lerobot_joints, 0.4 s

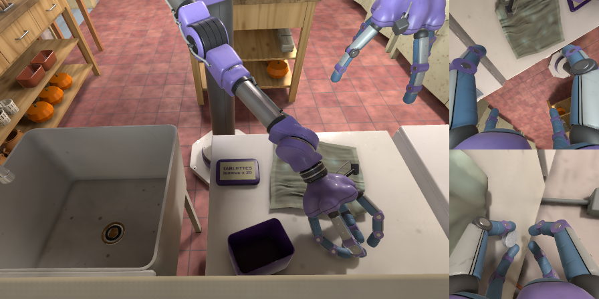R joints 56 -2 22 6 -22 49, 982 -227 41, 86 3 -50, 38 -69 61, 44, tips 0 -38 177, 26 0 174, 0 26 174, -35 6 176. L joints 73 -21 43 64 -159 156, 737 18 282, 0 0 -100, -36 -93 0, 195, tips 0 110 179, 110 0 179, 0 -110 179, -110 0 179. Camera 994 -575 643, -55 32 -77, 54 84 -4
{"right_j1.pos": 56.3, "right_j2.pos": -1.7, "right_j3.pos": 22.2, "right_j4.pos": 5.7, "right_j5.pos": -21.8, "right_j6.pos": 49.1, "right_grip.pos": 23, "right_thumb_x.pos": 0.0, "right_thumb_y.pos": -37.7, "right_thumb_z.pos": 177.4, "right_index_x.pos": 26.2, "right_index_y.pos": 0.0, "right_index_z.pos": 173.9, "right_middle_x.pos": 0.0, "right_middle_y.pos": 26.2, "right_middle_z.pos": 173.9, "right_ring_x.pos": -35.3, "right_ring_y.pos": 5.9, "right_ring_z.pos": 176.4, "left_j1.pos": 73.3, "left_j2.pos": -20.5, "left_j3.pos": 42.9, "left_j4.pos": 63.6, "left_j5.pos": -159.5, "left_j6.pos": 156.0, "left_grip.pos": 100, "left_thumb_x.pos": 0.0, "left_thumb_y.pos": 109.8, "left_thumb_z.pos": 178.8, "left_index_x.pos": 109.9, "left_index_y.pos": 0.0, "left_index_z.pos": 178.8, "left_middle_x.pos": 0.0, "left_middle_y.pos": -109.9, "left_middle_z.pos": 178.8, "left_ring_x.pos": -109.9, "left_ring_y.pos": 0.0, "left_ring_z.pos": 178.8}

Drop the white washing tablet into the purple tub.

{"right_j1.pos": 55.1, "right_j2.pos": -1.8, "right_j3.pos": 24.7, "right_j4.pos": 6.0, "right_j5.pos": -23.4, "right_j6.pos": 49.6, "right_grip.pos": 14, "right_thumb_x.pos": 0.0, "right_thumb_y.pos": -29.3, "right_thumb_z.pos": 174.5, "right_index_x.pos": 23.2, "right_index_y.pos": 0.0, "right_index_z.pos": 173.4, "right_middle_x.pos": 0.0, "right_middle_y.pos": 23.2, "right_middle_z.pos": 173.4, "right_ring_x.pos": -22.8, "right_ring_y.pos": -0.2, "right_ring_z.pos": 173.3, "left_j1.pos": 73.3, "left_j2.pos": -20.5, "left_j3.pos": 42.9, "left_j4.pos": 63.6, "left_j5.pos": -159.6, "left_j6.pos": 156.1, "left_grip.pos": 100, "left_thumb_x.pos": 0.0, "left_thumb_y.pos": 109.8, "left_thumb_z.pos": 178.8, "left_index_x.pos": 109.9, "left_index_y.pos": 0.0, "left_index_z.pos": 178.8, "left_middle_x.pos": 0.0, "left_middle_y.pos": -109.9, "left_middle_z.pos": 178.8, "left_ring_x.pos": -109.9, "left_ring_y.pos": 0.0, "left_ring_z.pos": 178.8}
